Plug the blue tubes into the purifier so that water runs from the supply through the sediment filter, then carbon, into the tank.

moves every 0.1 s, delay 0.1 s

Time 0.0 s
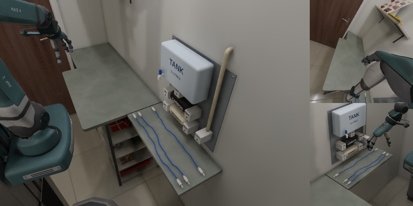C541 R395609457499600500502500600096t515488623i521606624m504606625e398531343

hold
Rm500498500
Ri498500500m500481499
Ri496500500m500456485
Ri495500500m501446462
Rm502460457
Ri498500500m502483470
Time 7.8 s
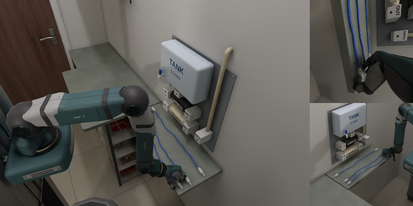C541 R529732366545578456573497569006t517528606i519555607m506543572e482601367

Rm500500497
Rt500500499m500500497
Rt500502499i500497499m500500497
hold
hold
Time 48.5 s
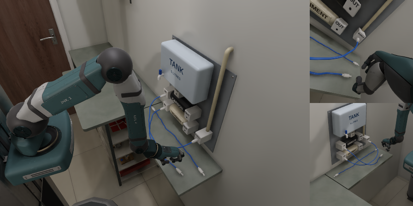C541 R521708377523597491594480526017t517525606i517569608m506544574e473575369

R512524497473476491500
R510522504474476491500
R508520510475476492500
R506517513477478493500
R503513512481482494500
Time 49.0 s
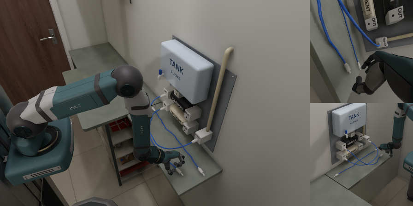C541 R527719378547581464571490570017t517525606i517569608m506544574e479589374

R502509509486487495500
R501504505492493497500
R500501502497497499500
hold
hold
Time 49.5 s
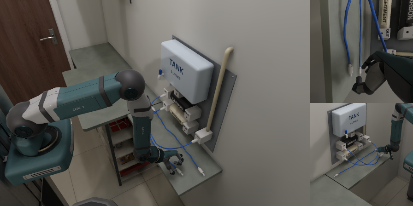C541 R528721380555573460561498579017t517525606i517569608m506544574e479592376

R503511502
R507521503501501501500
R506526503
R503522502
R500513501500500500500
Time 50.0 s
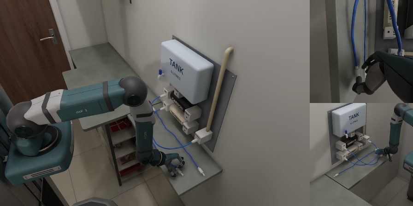C541 R530731381554574460561497579017t517525606i517569608m506544574e481601377

R500504501
hold
Rt501505500i501495500
hold
Ri500495500
Rt500502500i500495500
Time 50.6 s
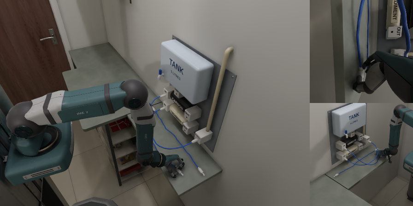C541 R530732382554574460561497579011t518529606i518565608m506544574e481603377

Ri501495500
Rt500502500i501495500
Rt500503500i501495500
Ri499500500
Rt500501499i500499499m500500499
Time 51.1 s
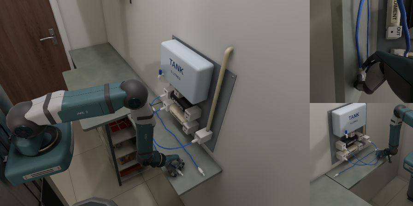C541 R530731382554574460561497579005t517531607i519559608m506544574e481602377

Rt501503498i501497498m500500497
Rt501504497i501494497
Rm500500497
Rt500505498i501494498m500500497
Rm500500497
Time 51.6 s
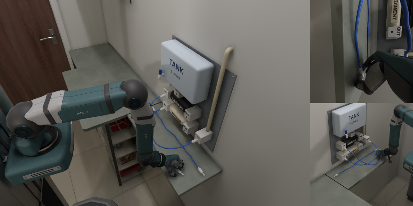C541 R530732382554574460561497579004t518532606i518558607m506544571e481602377

Rm500500497
Rm500500497
hold
Rm500500497
R500501500
Rm500500497
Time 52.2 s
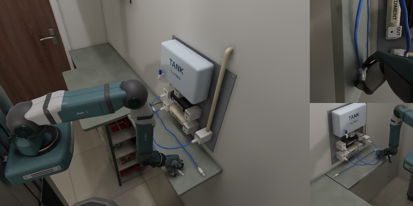C541 R530731382554574460561497579004t518533607i519558608m507544565e481602377

hold
Rt501507496i501492496m500501499
Rt502516491i503484491m500500501
Rt503524484i505477483
Rt504526482i506476481
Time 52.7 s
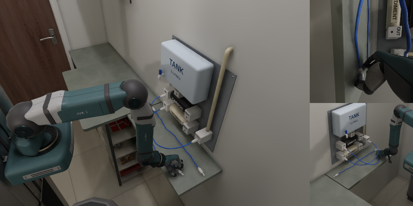C541 R530731382554574460561497579004t518533607i518558608m507544564e481602377

R499499499t504527481i506475481m500501499
R494492495497498501500
R488483491493496503500
R480472486490494504500t503527479
R473463483488493504500
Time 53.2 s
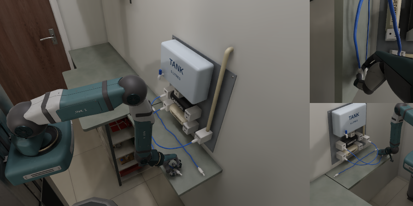C541 R525725378554572456557507582004t520533608i519557608m506545563e480594375

R471454486486491505500
R472449493485488506500
R476447506484483507500
R483449519484479507500
R494458535484476507500
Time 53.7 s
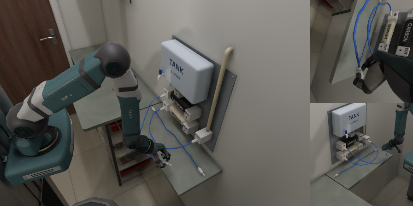C541 R512699378559565453532534588003t522534607i518557608m506545563e465564376

R505470547485473507500
R515486554486473506500
R520500556487475505500
R523514554489478504500
R524523551490480503500t499526480
